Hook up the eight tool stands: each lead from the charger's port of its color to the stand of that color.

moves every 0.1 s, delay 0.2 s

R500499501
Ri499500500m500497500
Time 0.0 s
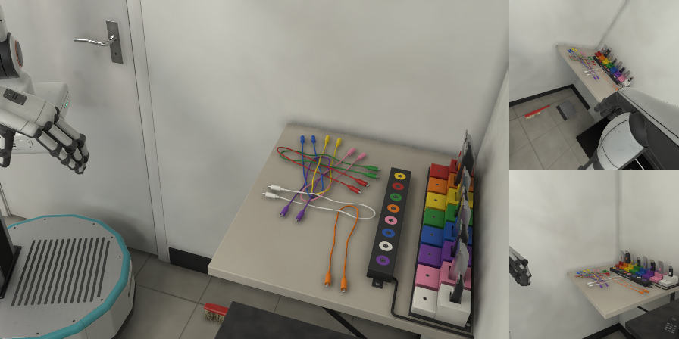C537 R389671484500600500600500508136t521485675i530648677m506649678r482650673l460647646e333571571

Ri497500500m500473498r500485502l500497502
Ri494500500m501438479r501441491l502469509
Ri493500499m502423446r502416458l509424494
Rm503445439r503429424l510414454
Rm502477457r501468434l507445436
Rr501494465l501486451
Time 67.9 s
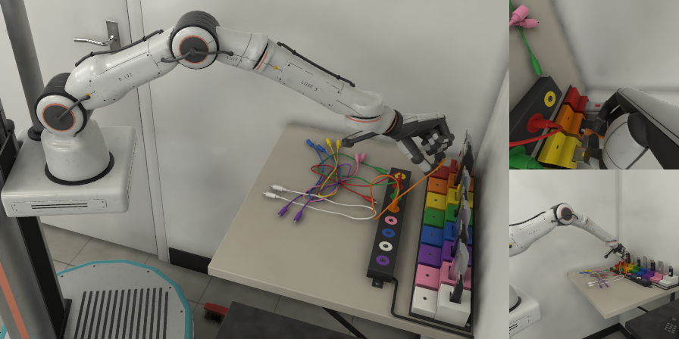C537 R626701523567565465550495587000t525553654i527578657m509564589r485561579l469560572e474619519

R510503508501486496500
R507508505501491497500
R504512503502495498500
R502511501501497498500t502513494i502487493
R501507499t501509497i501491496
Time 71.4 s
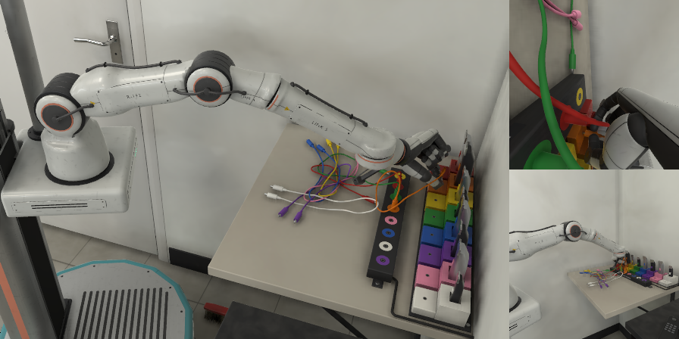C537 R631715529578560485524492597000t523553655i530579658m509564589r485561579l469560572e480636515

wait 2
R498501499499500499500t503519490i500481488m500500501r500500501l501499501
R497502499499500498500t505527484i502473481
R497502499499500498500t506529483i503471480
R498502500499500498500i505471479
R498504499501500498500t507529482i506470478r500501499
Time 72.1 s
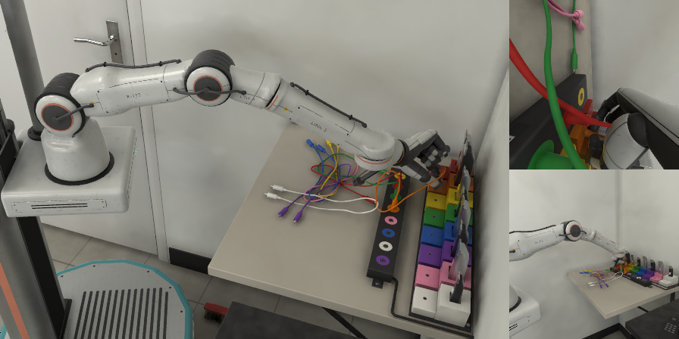C537 R631716529580559484524493597000t522553654i527579658m509564589r486561580l469559572e480635515

R498506499502500499500
R499508498503500500500
R499509498503500500500
R498510498503500500500
R498511499502500500500
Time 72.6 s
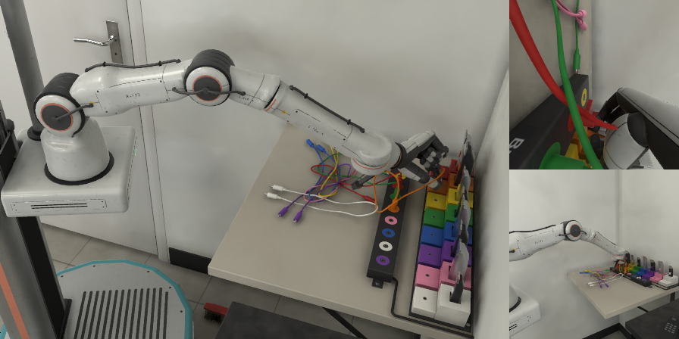C537 R631716528581557486524489596000t521554654i526579658m509564589r486561580l469559572e480636514

R498512499
R498512499501499502500
hold
hold
hold
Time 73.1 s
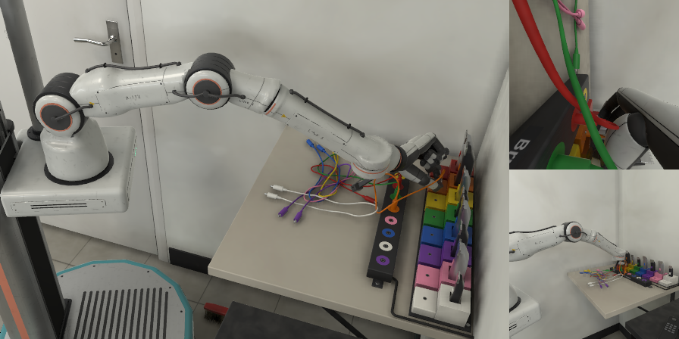C537 R631718528580558488524486596000t521554654i526580658m509564589r486561580l469559572e480638513

R498504499500501500500t507526485i506473481m500500501r500500501l500500501
R498501499t506512493i503487490m500499506r500500504l501498503
R498500499t504495500i500504497m500497511r500497507l501497508
R498500499500499500500t503489502i498511499m500499508r500496511l501498506
R495499500t503487502i498512499m500500509l500499504
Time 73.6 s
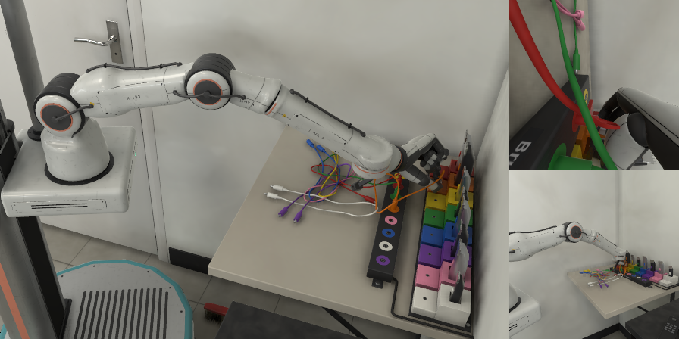C537 R631718528580559487525487596000t522554654i526580658m509563593r486561582l469558575e480637514

R493496501t501489501m500500503r500499507l500500502
R488492503t501493500i500502500m500500503r500500503l501500502
R484489504t500496499m500500503l501500502
R481485505t500499499l501500502
R480483505499499499500i500499500l500500503
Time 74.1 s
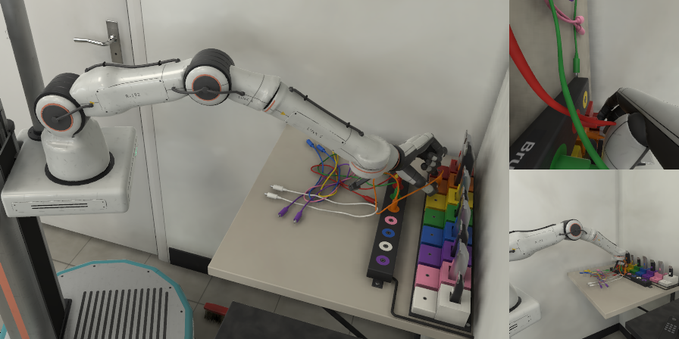C537 R627716529580559488524487596016t525539655i525592656m509562603r486557594l470556581e478630514

R479480505498495499500t500503500
R479480503496491500500t500504500
R478479499492486500500
R476480498489481500500t499502500
R474483496487478501500
